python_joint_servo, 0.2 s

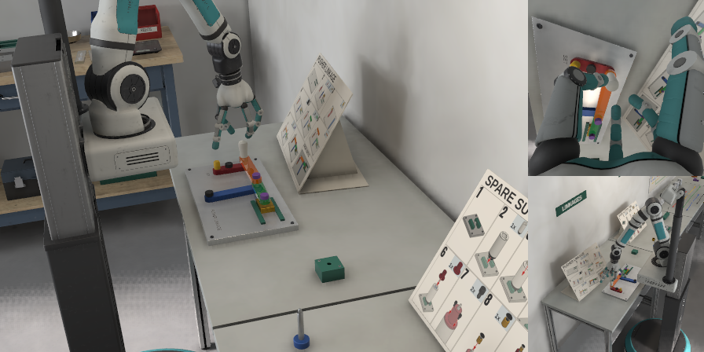R joints -31 9 140 -1 23 70, 382 189 133, 12 7 -99, 78 -62 6, 47, tips 0 -32 146, 102 -33 138, 17 24 146, -19 26 146, -102 -33 138. Torso joints 749. Base. Camera 19 -1519 803, 21 88 -42, 96 -27 -7
arm.servo_j([-0.534, 0.158, 2.440, -0.017, 0.401, 1.221])
arm.gripper.move(0.047)
arm.move_thumb(0.000, -0.032, 0.146)
arm.move_index(0.102, -0.033, 0.138)
arm.move_middle(0.017, 0.024, 0.146)
arm.move_ring(-0.019, 0.026, 0.146)
arm.move_little(-0.102, -0.033, 0.138)
torso.move(0.749)
base.move(0.000, 0.000, 0.000)

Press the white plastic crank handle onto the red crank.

arm.servo_j([-0.536, 0.016, 2.502, -0.033, 0.334, 1.238])
arm.gripper.move(0.060)
arm.move_thumb(0.000, -0.038, 0.146)
arm.move_index(0.111, -0.036, 0.130)
arm.move_middle(0.022, 0.031, 0.147)
arm.move_ring(-0.022, 0.031, 0.146)
arm.move_little(-0.112, -0.036, 0.130)
